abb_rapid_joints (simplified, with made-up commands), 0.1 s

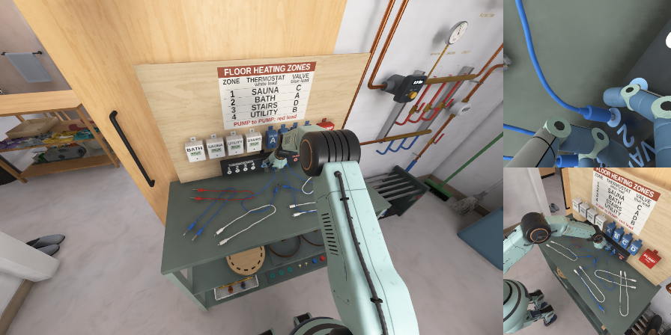R joints 12 47 71 11 33 -20, 688 -129 56, 39 0 -92, 92 0 39, 44, tips 0 28 102, 27 12 142, -28 15 145. Torso joints 277. Base. Camera 53 186 685, 72 -21 -66, -29 -96 0
MoveAbsJ [12.0,47.0,71.1,11.5,32.6,-20.3], v10, fine, tool0;
g_MoveTo 43.9;
Set_thumb [0.0,28.4,102.4];
Set_index [26.8,11.9,142.3];
Set_middle [-28.3,15.2,144.8];
Set_torso [277.2];
Set_base [0.0,0.0,0.0];

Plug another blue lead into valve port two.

MoveAbsJ [12.2,45.9,72.7,11.7,32.9,-20.2], v80, fine, tool0;
g_MoveTo 40.7;
Set_thumb [0.0,28.6,101.5];
Set_index [25.1,10.8,142.9];
Set_middle [-26.7,8.0,142.3];
Set_base [-0.2,0.0,0.0];
